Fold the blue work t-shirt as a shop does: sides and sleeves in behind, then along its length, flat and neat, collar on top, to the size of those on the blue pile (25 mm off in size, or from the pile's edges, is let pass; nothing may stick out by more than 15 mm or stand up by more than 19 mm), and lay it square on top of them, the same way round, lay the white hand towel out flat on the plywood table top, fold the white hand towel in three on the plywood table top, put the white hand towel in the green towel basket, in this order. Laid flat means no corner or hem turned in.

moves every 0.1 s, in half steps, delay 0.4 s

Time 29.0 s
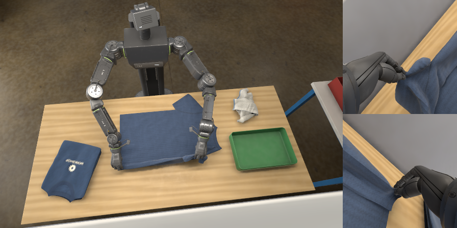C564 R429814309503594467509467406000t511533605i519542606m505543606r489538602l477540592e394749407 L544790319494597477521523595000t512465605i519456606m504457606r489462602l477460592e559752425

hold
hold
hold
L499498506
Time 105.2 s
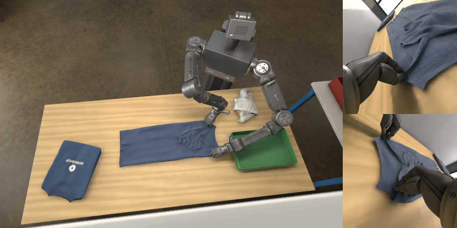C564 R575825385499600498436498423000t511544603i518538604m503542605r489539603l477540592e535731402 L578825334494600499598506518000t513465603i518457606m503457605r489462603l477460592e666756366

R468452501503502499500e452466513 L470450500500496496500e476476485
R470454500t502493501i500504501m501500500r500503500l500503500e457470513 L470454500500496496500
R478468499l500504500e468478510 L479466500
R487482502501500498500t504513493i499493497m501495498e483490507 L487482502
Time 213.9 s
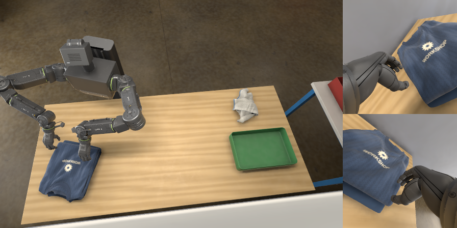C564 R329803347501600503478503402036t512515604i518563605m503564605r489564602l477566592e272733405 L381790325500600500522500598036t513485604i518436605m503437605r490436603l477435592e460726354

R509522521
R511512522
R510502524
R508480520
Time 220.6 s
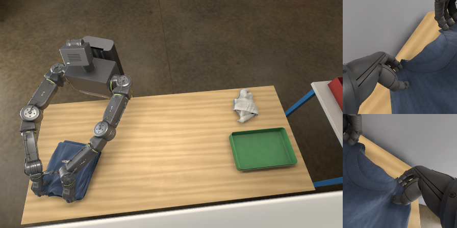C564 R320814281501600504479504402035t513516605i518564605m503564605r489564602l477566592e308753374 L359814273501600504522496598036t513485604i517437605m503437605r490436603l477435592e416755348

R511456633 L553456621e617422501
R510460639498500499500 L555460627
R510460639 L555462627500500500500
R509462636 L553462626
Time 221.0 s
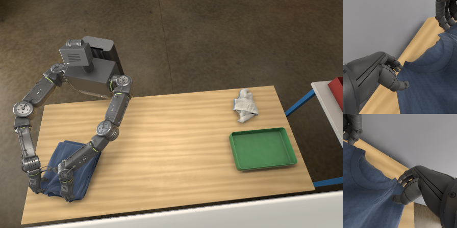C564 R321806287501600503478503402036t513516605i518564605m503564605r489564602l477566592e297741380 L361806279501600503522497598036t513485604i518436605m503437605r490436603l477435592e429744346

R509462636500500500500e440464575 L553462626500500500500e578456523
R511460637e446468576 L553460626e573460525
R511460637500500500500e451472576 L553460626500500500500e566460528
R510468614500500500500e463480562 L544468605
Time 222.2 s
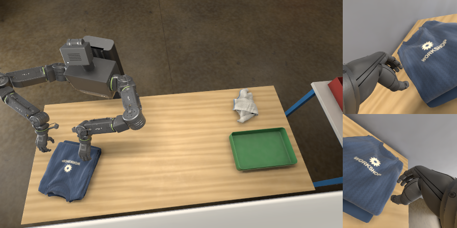C564 R324791338500600500478500402036t513515604i518564605m503564605r489564602l477566592e273726408 L381791325500600500522500598036t513485604i518436605m503437605r490436603l477435592e460726354

R502466501e501466498 L502466501e500468500
R501450503e501456498 L501450503e500456500
R501438503e500448500 L501438503e502448501
R501436503e500446500 L501436503e500446500
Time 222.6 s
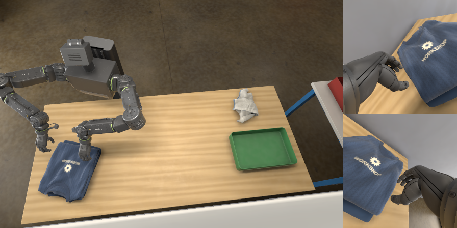C564 R324790338500600500478500402036t513515604i518564605m503564605r489564602l477566592e273725408 L381790325500600500522500598036t513485604i518436605m503437605r490436603l477435592e460725354

R501440503e501444498 L502440501e500444500
R502442501e501444498 L502442501e500444500
R502446501e501446498 L502446501e498446499
R502446501e501448498 L501446503e498448499
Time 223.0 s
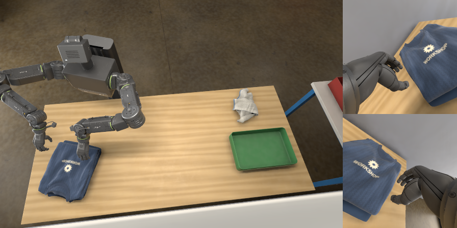C564 R324782338500600500478501402036t513515604i518564605m503564605r489564602l477566592e273717408 L381782326500600500522500598036t513485604i518436605m503437605r490436603l477435592e460716354

R501446503e501448498 L501446503e498450499
R501446503e501448498 L501446503e498450499
R501446503e501448498 L501446503e498450499
R501448503e501450498 L501448503e498450499
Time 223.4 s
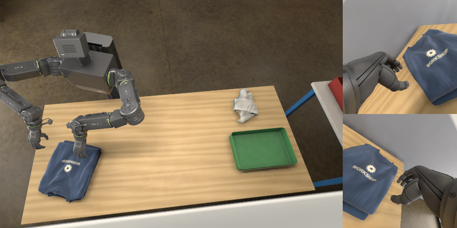C564 R324771338500600501478501402036t513515604i518564605m503564605r489564602l477566592e273707408 L381771325500600500522500598036t513485604i518436605m503437605r490436603l477435592e460707354

R501452503e501452498 L501452503e498452499
R501452503e501454498 L502452501e498454499
R501452503e501454498 L502452501e498454499
R502452501e502454496 L502452501e499454497
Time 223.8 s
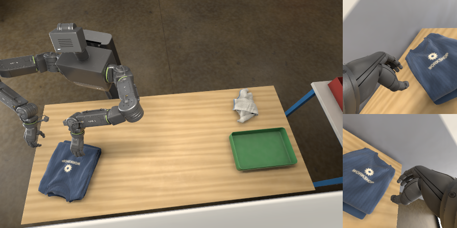C564 R324762338500600501478501402036t513515604i518564605m503564605r489564602l477566592e273699408 L381762326500600500522500598036t513485604i518436605m503437605r490436603l477435592e460698354

R502458501e501454494 L501458503e497456496
R501470503e501464494 L501470503e496466495
Le497480496
R501494503
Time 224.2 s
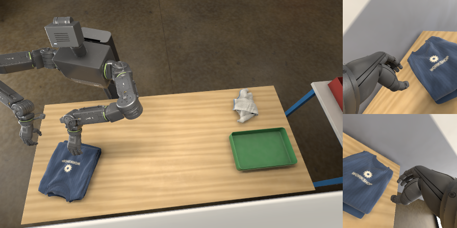C564 R324755338500600501478501402036t513515604i518564605m503564605r489564602l477566592e273691409 L381755325500600500522500598036t513485604i518436605m503437605r490436603l477435592e460690354

hold
hold
B500501501
L501498503 B499505504
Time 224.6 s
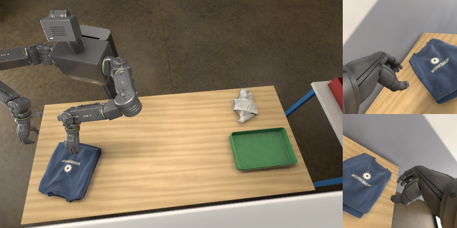C564 R324751338500600501478501402036t513515604i518564605m503564605r489564602l477566592e273686408 L381751325500600500522500598036t513485604i518436605m503437605r490436603l477435592e460686354

B498510508
B497516513
B495522519
B494529524
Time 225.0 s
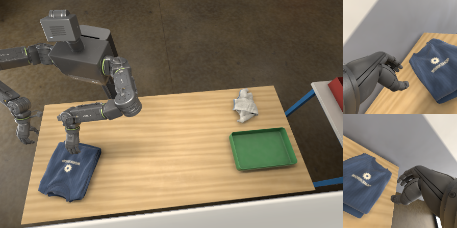C564 R326751338500600501479501402036t513515604i518564605m503564605r489564602l477566592e274686407 L383751325500600500521500598036t513485604i518436605m503437605r490436603l477435592e461686354

B493534528
B492539532
B490544537
B489549541
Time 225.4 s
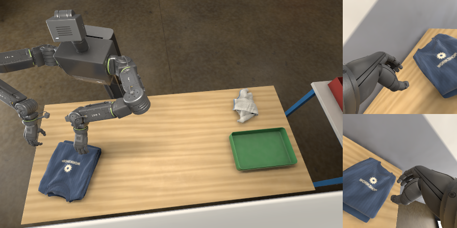C564 R340751334500600501484501401036t513515604i518564605m503564605r489564602l477566592e285686401 L398751325500600500516500599036t513485604i518436605m503437605r490436603l477435592e476686358

B487553544
B486556547
B486560550
B485563553
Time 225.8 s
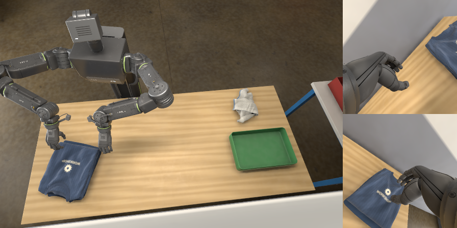C564 R377751329500600501496501400036t513515604i518564605m503564605r489564602l477566592e310686390 L435751327500600500504500600036t513485604i518436605m503437605r490436603l477435592e504686368

B484565555
B483567557
B483569558
B483570559
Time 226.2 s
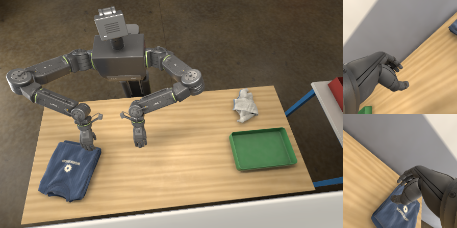C564 R423751330500600501511501401036t513515604i518564605m503564605r489564602l477566592e346686380 L481751337500600500488500599036t513485604i518436605m503437605r490436603l477435592e541686386

B483571560
B482571560
B482570559
B483569558
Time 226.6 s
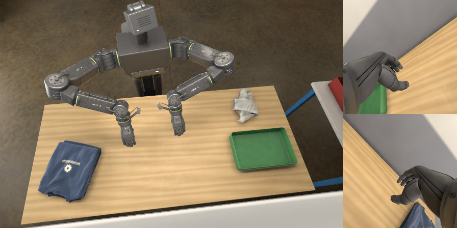C564 R468751338500600501526501404036t513515604i518564605m503564605r489564602l477566592e389686375 L524751353500600500473500596036t513485604i518436605m503437605r490436603l477435592e580686415

B484567557
B484565555
B485562553
B486560550
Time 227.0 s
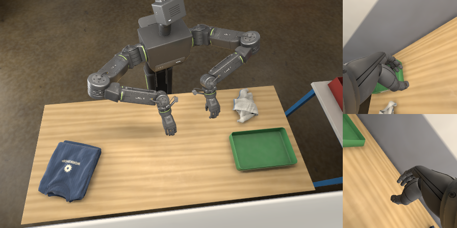C564 R524751358500600500545501411036t513515604i518564605m503564605r489564602l477566592e434686378 L576751384500600500455500589036t513485604i518436605m503437605r490436603l477435592e615686451

B487556547
B488553544
B489548540
B490543536
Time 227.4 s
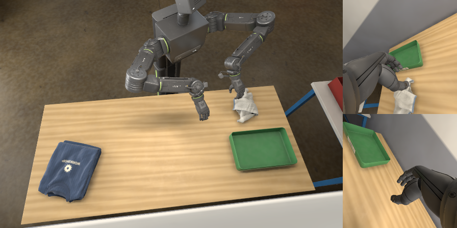C564 R560751378499600500557501418036t513515604i518564605m503564605r489564602l477566592e473686387 L608751411500600500443500582036t513485604i518436605m503437605r490436603l477435592e640686488

B491538532
B493533528
B494528523
B495522519
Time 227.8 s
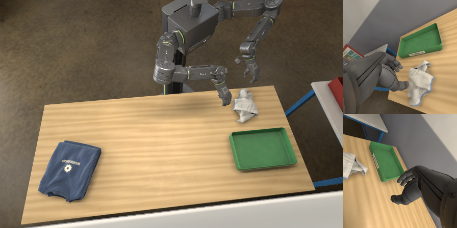C564 R592751402499600500567501426036t513515604i518564605m503564605r489564602l477566592e502686398 L635751441500600500432500574036t513485604i518436605m503437605r490436603l477435592e655686518

B497516514
B498510508
hold
hold
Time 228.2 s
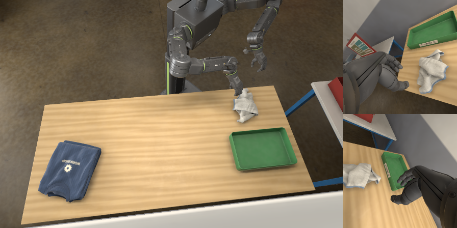C564 R605751414499600500572501430036t513515604i518564605m503564605r489564602l477566592e518686406 L646751456500600500428500570036t513485604i518436605m503437605r490436603l477435592e663686537

hold
hold
hold
hold
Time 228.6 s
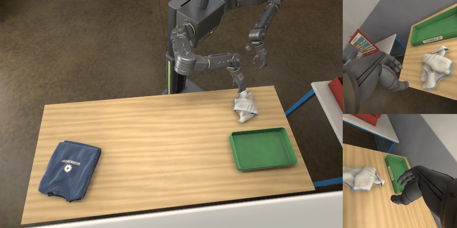C564 R608751417499600500573501431036t513515604i518564605m503564605r489564602l477566592e522686408 L648751460500600500427500568036t513485604i518436605m503437605r490436603l477435592e664686541

hold
hold
hold
R507532504500496500500t500503500i500497500m500498500r500497500l500498500 L500532504500508500500t500497500i500503500m500502500r500502500l500501500
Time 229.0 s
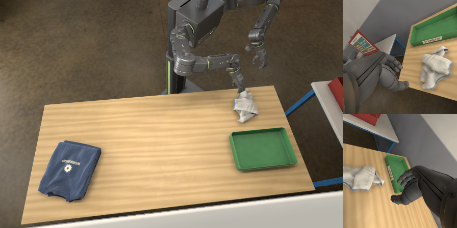C564 R608751417500600500573501431036t513515604i518564605m503564605r489564602l477566592e521686408 L648751459500600500427500569036t513485604i518436605m503437605r490436603l477435592e664686541

R517566507500492500500t500504499m500499500l500497500 L504566509500514500500t500495500i500502500m500501500l500502500
R525592509500490500500t501514498i500493499m500497500 L508592511500520500500t501486498i500507499m500503500
R529600509500488500500t500501500i500499500m500500501e549548492 L510600512500522500500t500498500i500502500m500501500e516554504
R529600509498488499500t501509499i500495499m500497500e550550495 L508600511500522500500t501490498i500506499m500504499e513552500
R527600510499488497500t499494501i500502500m500499500e548550496 L505600512500522500500t499506501i500498500m500500501
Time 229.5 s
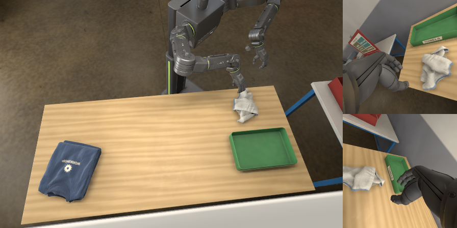C564 R608753417500600500574500432034t513516604i518562605m503563605r489562602l477565592e524688407 L648753459500600500429500570033t513484604i517438605m503438605r490437603l477435592e665688542

R524600510499488497500 L505600512500522500500m500500501
R525600509501488498500 L505600512498524499500i500496501
R527600510500488500500 L506600510498524499500
R528600508500488500500t500499500 L508602511500522500500
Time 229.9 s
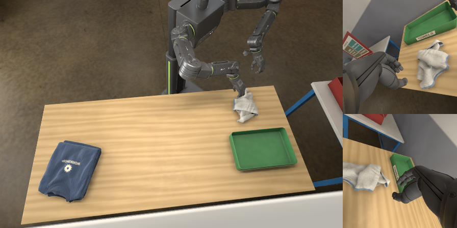C564 R614770418499600500578501437022t513525604i518558605m503561605r489561602l477563592e532696406 L650770461500600500438500578020t513475603i517443605m503441605r490438603l477437592e667697542

R527600510498488499500e530548503 L508600511500522500500e500558496
R525600509499488497500e545568513 L505600512500522500500e497558496
R525600509499490497500e543568516 L506598510498522499500e497566501
R525596509500490500500 L506594510500522500500e495570504
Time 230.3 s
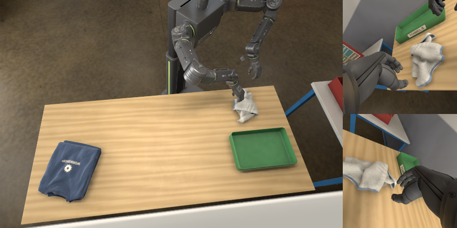C564 R618787419499600501582501443030t512518604i518560605m503561605r489561602l477563592e539707406 L651787462500600500449500586030t512481604i518439605m503440606r490438603l477437592e668708543

R517568507 L504568509
R510534503
L498510504
hold
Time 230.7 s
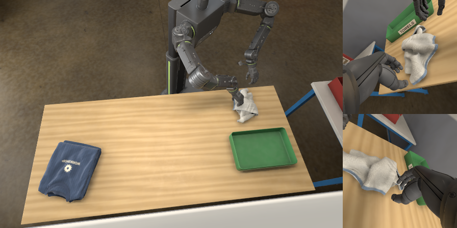C564 R623806421500600500586500449030t512518604i518560605m503561605r489561602l477563592e546718409 L652806464500600500462500593030t512482604i518439606m503440606r490438603l477437592e668719543

R497498501
hold
hold
L500498500
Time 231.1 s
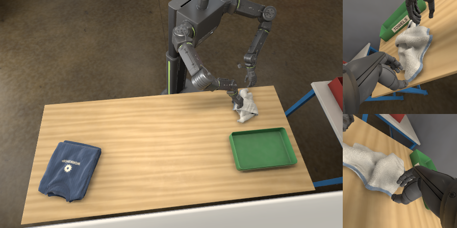C564 R625811421499600500587501450030t512518604i518560605m503561605r489561602l477563592e548721410 L653811464500600501465500594030t512482604i518439606m503440606r490438603l477437592e668722543

R498498499 L499498497
R499498497
L499498497
hold
hold
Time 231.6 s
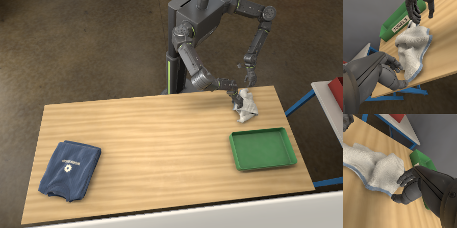C564 R625811421500600500587501450030t512518604i518560605m503561605r489561602l477563592e548721410 L653811464500600500465500594030t512482604i518439606m503440606r490438603l477437592e668722543

hold
R497522501 L499522502
R497544501 L501544503
R496560500 L501562503
R496564498 L501562503
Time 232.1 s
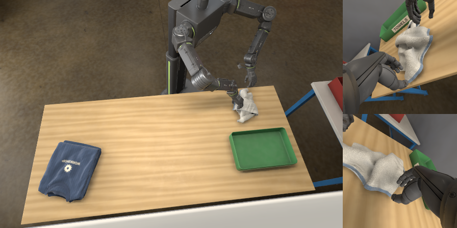C564 R625811420500600500587501450030t512518604i518560605m503561605r489561602l477563592e548721410 L653811464500600500465500594030t512482604i518439606m503440606r490438603l477437592e668722543

R496554500 L501552503
R497542501 L499540502
R497532501 L499532502
R497528501e509520509 L498528504e491518491
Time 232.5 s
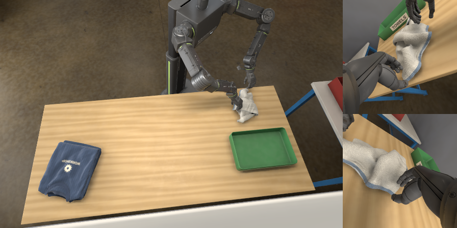C564 R625819420499600500587501450030t512518604i518560605m503561605r489561602l477563592e549727411 L654819464500600501465499594030t512482604i518439606m503440606r490438603l477437592e666729542

Re505514507 L499520502
L499510502
Ri500501501 L499506502500500500500m500499500
R499508502i500502501
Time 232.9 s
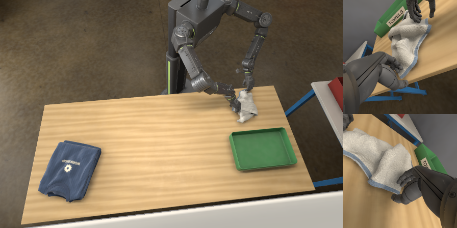C564 R625826420500600500587500450030t512518604i518560605m503561605r489561602l477563592e550732413 L654826464500600500465499594030t512482604i518439606m503440606r490438603l477437592e665734541

Li500501500m500499500
Ri501503501
hold
Lm500498500
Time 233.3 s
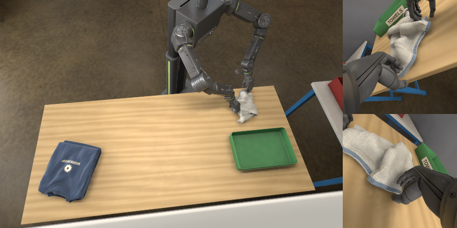C564 R625826420500600500587500450029t512518604i517559605m503560605r489561602l477563592e550733413 L654826464500600500465501594030t512482604i517439605m503440605r490438603l477437592e665734541

Ri501504501m500501501
hold
Ri501505501
hold
Li501501500m500499501
Ri501506502
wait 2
Ri501507501m500502500
R499508502t500504500i500496500m500496500r500496500l500496500 Lt500496500i500504500m500503500r500505500l500503500
R500508500t500505500i500493500m500495500r500495500l500495500 L498504499t500495500i500505500m500505500r500506500l500504500
R503508499t500505500m500495500r500495500l500495500 L500504496r500506500l500504500
R503508499t500504500i500493500m500495500r500494500l500495500 L500504496t500496500i500505500m500505500r500506500l500505500
R503506499t500504500i500493499m500495500r500495500l500494500 L500504496t500496500i500505500m500505500r500506500l500505500
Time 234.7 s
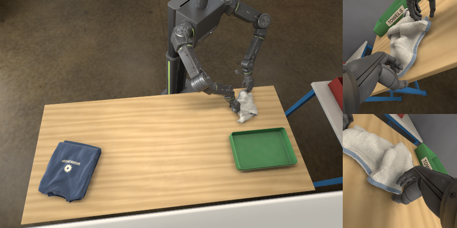C564 R625826420501600500587499450026t512520604i517558606m503559605r489559602l476561592e550733413 L654826464500600499465501594027t512480604i518440605m503441605r490441603l477438592e665734541

R503506499t500504500i500493499m500495500r500494500l501494500 L502504496i500505500m500504500r500506500l500505500
R503506499t500504500i500493499m500495500r500494500l501494500 L502504496t500496500i500505500m500505500r500506499l500506500
R503506499t500505500m500495500r500494500l500494500 L502504496t500496500i500505500m500504500r500506499l500506500
R503506499t500506500i500498500m500495500r500494500l500495500 L502504496t500496500i500505500m500504500r500506500l500506500
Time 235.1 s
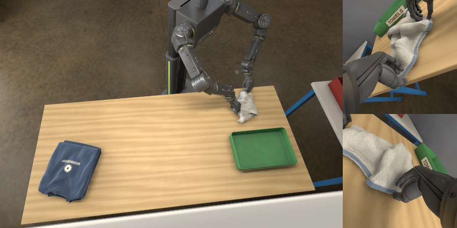C564 R626826419501600500587500450015t512524604i517551606m503553605r489553602l476555592e550733414 L654826463500600499465501594018t512476604i518445605m503446605r490448603l477443592e664734540

R504504500t501507500i500501500m500495500r500494500l500494500 L500504496t500496500i500505500m500505500l500506500
R503504499t501508499m500495500r500494500l500494500 L500504496t500495500i500506500r500505500l500506500
R503504499t502510499m500495500r500494499l500494500 Lt500495500i500506500m500505500r500505500l501506500
Rt502507499m500495500 L500504500t500494500i500506499m500505500l501506499
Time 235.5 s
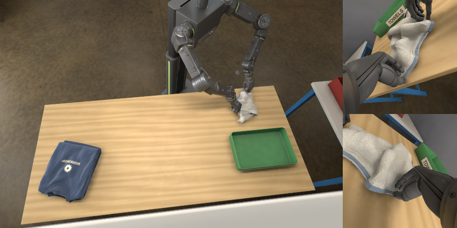C564 R627826419500600500587500450007t511527605i517546605m503547605r489546603l477547592e551733414 L654826462500600500465500594008t513471605i518450605m504451605r490455602l476451592e664734539

Rt502506498i500499500m500499499r500499500 Lt500493500i500507499m500505500r500503500
Rt504522492i500490497m500495497r500499500 Lt500492499m500506499
Rt506535482i499483493m501491495 Lt500490498i500501500m500502499
Rt507538476i499480490m501490494 Lt502476491i499509496m501507497
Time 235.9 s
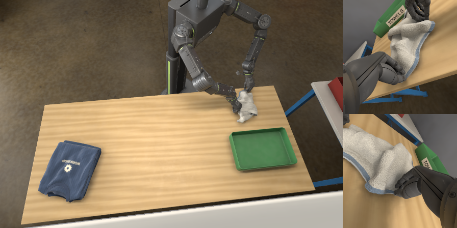C564 R627826419500600500587500450001t511531606i517546605m503542606r489539602l476540592e552733414 L655826461500600500465500594000t513468606i518457605m503456606r490461603l477459592e664734538

Rt506532478i498482490 Lt504463481i497516492m501510494
Rt506529479 Lt507457474i496522488m501513493
Li495521488
Rt506528480 Lt506465477
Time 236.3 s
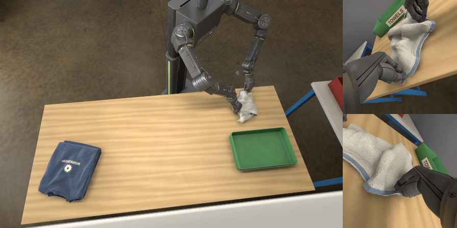C564 R627826418500600500587500450000t512542602i518543605m504540604r489539602l477540592e552733414 L655826461500600500465500594000t512465606i519459605m503459605r490462602l477460591e664734538

hold
hold
R496488503e504488497 L499488502
R496474503 L499472502
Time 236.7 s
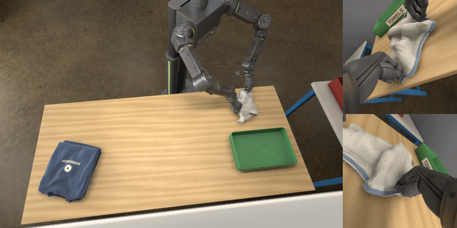C564 R628826418500600500587500450000t512543602i518542604m504540604r489538602l477540592e552733414 L655826461500600500465500594000t512456603i518461605m503461605r490462602l477460591e664734538

R499460502 L499460502
R499456502e482484488 L497456501
R497468501e484494492 L496468503i496521488
Re488502496
hold
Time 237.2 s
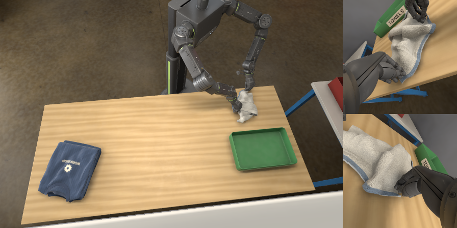C564 R628823419500600500587500450000t512543602i518542604m504540604r489538602l477540592e552730413 L655823461500600500465500594000t512454602i518460605m503461605r490462602l477460591e665731539

Rt505525483i498485492m500492496r500504500l500504500 Lt501509502i499498500m500497500r500496500l500496500
Rt503518489i499490495m500494497
R499498502t501510494i500495498m499497499 Li499499500
Rt500501498i499499500m499499500 Lt501494496i499507498m500502499
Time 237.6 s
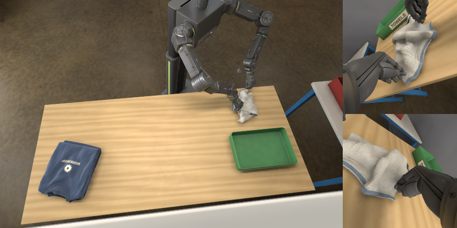C564 R627819419500600500587500450000t512543602i518542604m504540604r489538602l477540592e549729412 L655819461500600500465500594000t512454602i519460605m503461605r490462602l477460591e666729539

Rt499495501i499503502m500501501 Lt501497498i500505499
Rt499496500 Lt500504500i501500500m500500501
Rt499497500 Lt499507501i501498500m500499501
hold
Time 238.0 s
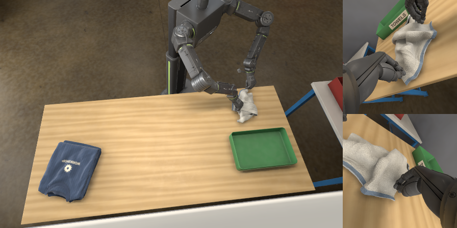C564 R627819419500600500587500450000t512542601i520543605m503540605r489542602l476544592e549729412 L655819461500600500465500594000t512456602i518459605m503459605r490458602l477456591e666729539

Lt498503500i501498500
Ri500499499 Lt498502500
Lt498502500
R499496502499496497500t498496501i501501500m500503501r500502500l500502500 L498496499498504499500t497505500i502496501m499496501r500498500l499498501
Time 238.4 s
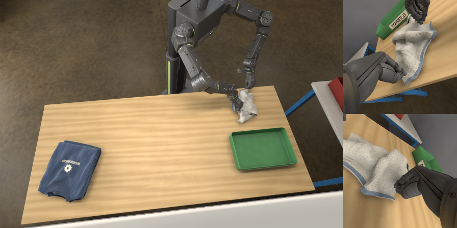C564 R628819419500600500587500450000t512539601i519546606m503540605r489542602l476544592e549729412 L655819461500600500465500594000t512458601i519461605m503461605r490458602l477456591e666729539

R502492501497492496500t498487502i500508501m499512502r500511501l499508501 L497492496496512500500t497515502i503487503m499490502r500493500l497490502
R504490502497488494500t498476502i501517501m499521502r500520501l500520500 L495488493494520499500t497527502i503476504m498481502r500483500l499481501
R506488501497486494500t499476501i501520500m500520500r500516500l500520500 L495488493494524499500t497530502i503474504m499478502r500481500l501479499
R506486501497484494500t500484501i499513499r501514499 L493486492492526498500t499519500i500481501m501483500l503490499
R506486501497484494500t501493501i498506499m501508499l501507499 L493486492492526498500t501508500m500491499l502493499
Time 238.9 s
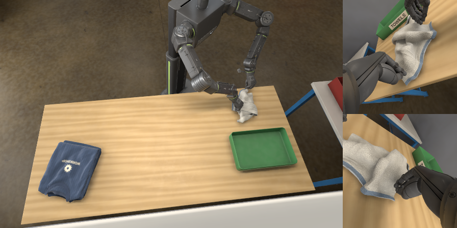C564 R628819419501600500588499452000t512536602i520547606m503544606r489546602l476547592e549729412 L655819461500600499467501594000t512460600i520460605m503459605r490456602l476453592e666729539

R506486501498484492500 L493486492494526499500i499493499m501495499r500495500
R506486501498484492500m500502500r500501500 L493486492494524499500t502500501i498494498
R505486503499486493500i499500500 L494486490494524499500m501499500
R505486503498486495500t501501500i499499499 L494486490492524498500i498497498
